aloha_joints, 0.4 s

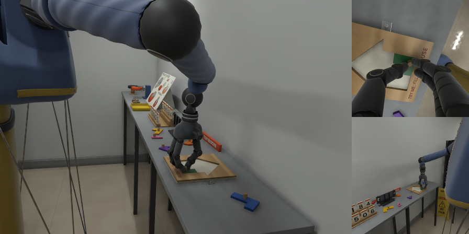R joints 63 74 -86 123 -76 -15 -40, 500 -452 892, -4 3 -100, -100 7 4, 9, tips 0 -16 176, 15 11 178, -15 21 178. Torso joints 838. Base. Camera -12 -1251 1321, 49 84 -25, 87 -49 5
[1.106, 1.298, -1.492, 2.144, -1.331, -0.261, -0.692, 0.06, 0.000, -0.016, 0.176, 0.015, 0.011, 0.178, -0.015, 0.021, 0.178, 0.838, 0.000, 0.000, 0.000]

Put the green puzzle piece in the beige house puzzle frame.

[1.104, 1.298, -1.493, 2.143, -1.329, -0.262, -0.693, 0.10, 0.000, -0.021, 0.175, 0.015, 0.014, 0.177, -0.015, 0.021, 0.178, 0.838, 0.000, 0.000, 0.000]
